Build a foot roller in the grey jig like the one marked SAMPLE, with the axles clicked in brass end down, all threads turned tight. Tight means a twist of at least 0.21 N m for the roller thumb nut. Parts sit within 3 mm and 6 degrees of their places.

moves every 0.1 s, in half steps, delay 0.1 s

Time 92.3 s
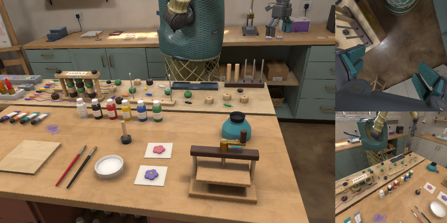C530 R637589588500600501586500550112e550460625

B503500422
B503500425
B503500429
R502500500 B503500433
B503500438
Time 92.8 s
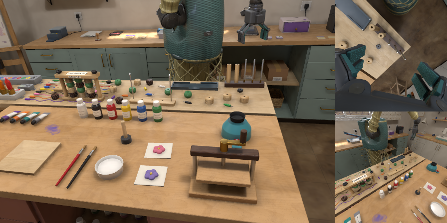C530 R598589567500600501597500524112e524460626

B503500443
B502500449
R502500502 B502500455
B502500461
B502500467
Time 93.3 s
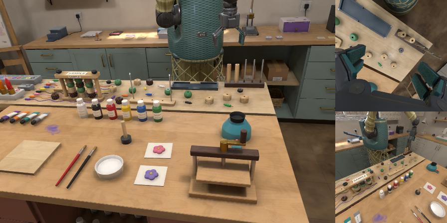C530 R570589559500600500600500506112e506460631

R502500500 B501500474
B501500481
R502498500 B501500489
R504500498 B500500495
hold
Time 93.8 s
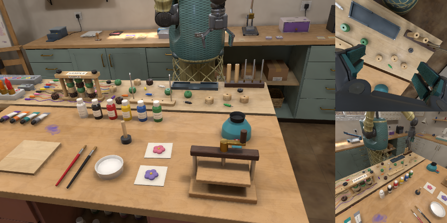C530 R556589557500600500600500497112e499460635

hold
R500498502
hold
hold
R490502499500494500468
R474508496500488500500
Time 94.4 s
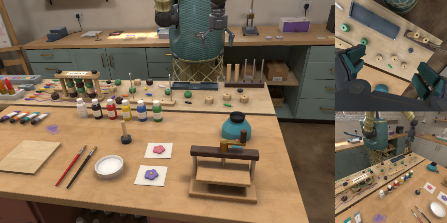C530 R556589557500600500600500497112e499460635

R453514491500480500500
R435520488500470500500
R423522485500464500500
R417522484500464500500
R417524484500464500500e418520480
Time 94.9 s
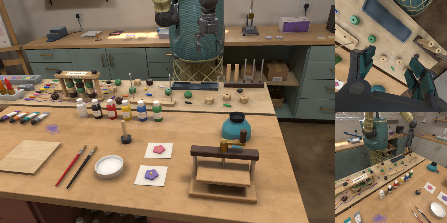C530 R543593554500600500598500519080e486462631

R419524484500462502500e417524482
R419524484500462502500
R421526486500462500500
R423524487500462500500
R425524485500462502500
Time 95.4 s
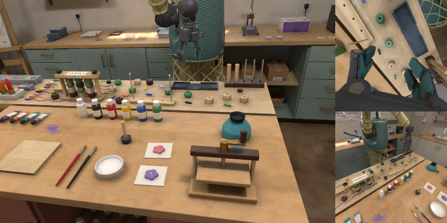C530 R520600550501600501585499552080e463469626

R427528485500464502500
R431528487498464500500e428534493
R437526490498466500500e432534496
R445522491500470502500e446530497
R457518492500476502500e462524496
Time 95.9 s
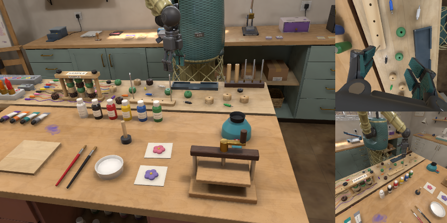C530 R503607546501600500565499576080e443478624

R461520492500482502500
R443530489500478500500
R423540485500472500500
R413550484500470500500
R421550484500470500500e438550496
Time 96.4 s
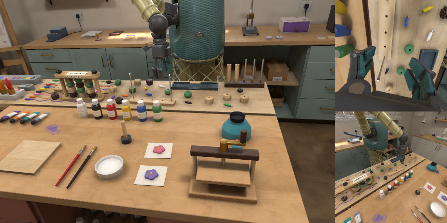C530 R486615543500600500542500591080e431486623

R445538489500476502500e454540498
R466524495500484502500
R486510499498492502500
hold
R502498500500500500500
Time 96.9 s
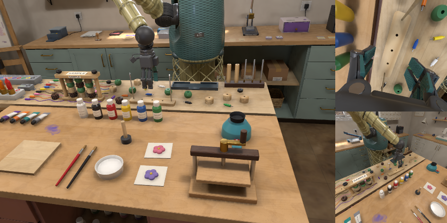C530 R472624540500600500524500597080e420495623

hold
R500500500
R500502502
R502512502
R502528502
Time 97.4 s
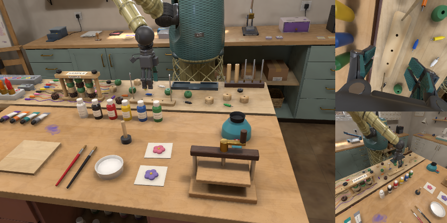C530 R472624540500600500524500597080e420495623

R500554500
R500576502
R502582502e512534461
R502576502e510534463
R500556502e507526473
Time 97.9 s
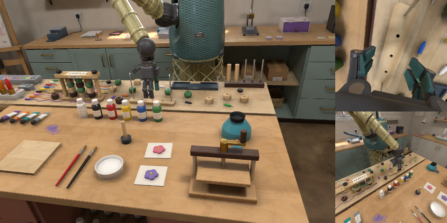C530 R472640541500600500524500597080e423501615

R500536502e506516482
R500516500e503508492
Re502502498
hold
hold
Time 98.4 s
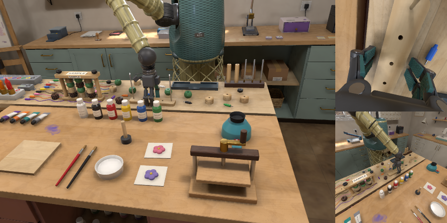C530 R472649541500600500524500597080e424505611

R502500500500500500460
R502500500500500500460
R502500500500500502460
R500498502500500502460
R500500502500500500490
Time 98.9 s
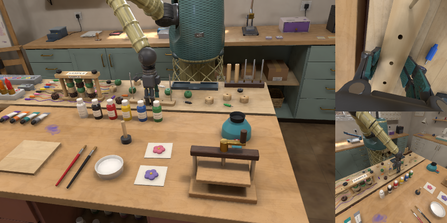C530 R472649541500600500525500597056e425505611

R500498500500500500490
R502498500500500500490
R502498500
hold
hold
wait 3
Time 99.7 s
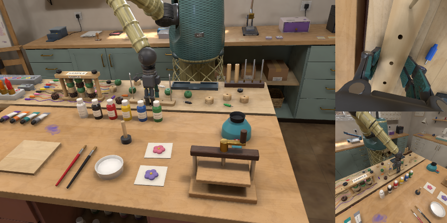C530 R472649541500600500525500597056e425505611

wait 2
R502482500
R504466502
R513446509e494474526
R528436519e499466528
R555452535e521462516
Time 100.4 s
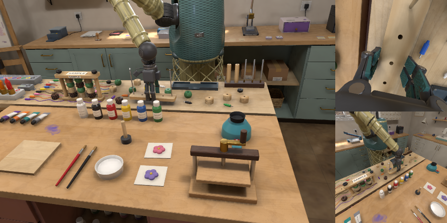C530 R474640542500600500525500597056e424501614

R578478550500498500500e540464502
R591494555500496500500e553468491
R593496557e559470488
R591498559502498500500e564470486
R591498559e566472486
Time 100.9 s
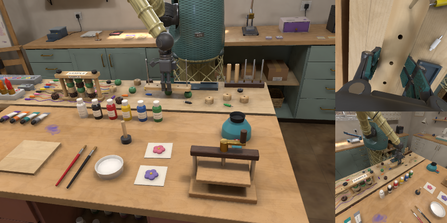C530 R495636556499600499523501597056e435491614

R593498557500498498500e567474488
R593498557500496498500e573476489
R593498559e577478489
R591500557e579480490
R581506552500498498500e575486489
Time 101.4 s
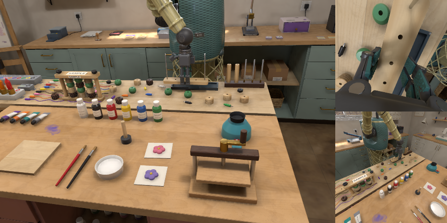C530 R517636570499600500521500598056e456483611

R568510543e569492489
R545516528500498498500e551500487
R523520514e531508487
R508516505
R502510500
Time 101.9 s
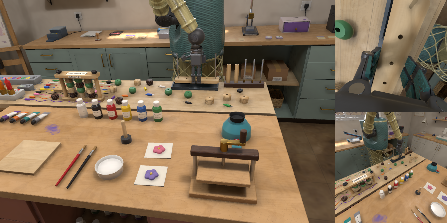C530 R533640580500600500520500598056e473481608

hold
R502500500
hold
hold
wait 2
R498498500502500500500
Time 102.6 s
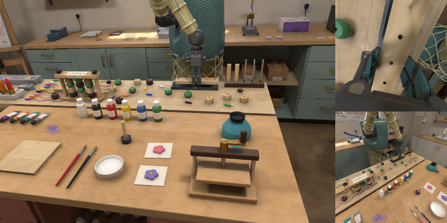C530 R533641580500600500520500598056e474482607

R494500499506500499500
R490502497509500495500
R490502495511500493500
R490502497511498493500
R492504497509498495500
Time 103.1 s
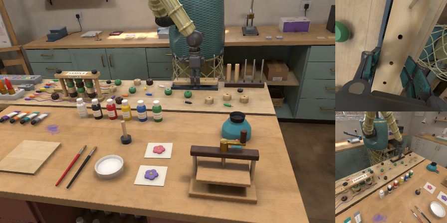C530 R531642580503600506520494598056e464487605

R496508500
R498508500
R498504502
R496502502500500502500
R498504502501500506500
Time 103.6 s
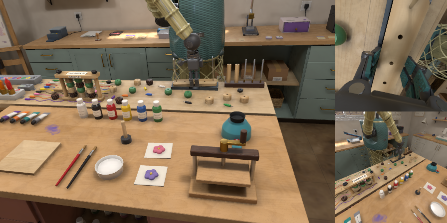C530 R530644579506599510519490598056e459491603

R500506498501500508500
R500504496
R500500496496500502500
R500502500490500501500
R502502502486500503500
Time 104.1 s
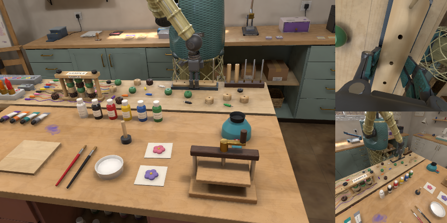C530 R530645579502600509519491598056e464490602

R502504502488500503500
R502504504492500501500
R500506502496500502500
R500504500
hold
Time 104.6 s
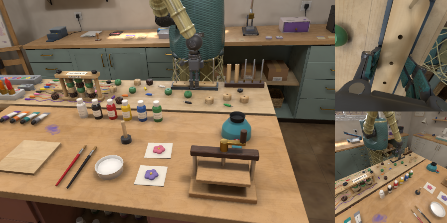C530 R530646579500600500519500598056e476484605

hold
R500498500
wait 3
R500500500500500500514
hold
hold
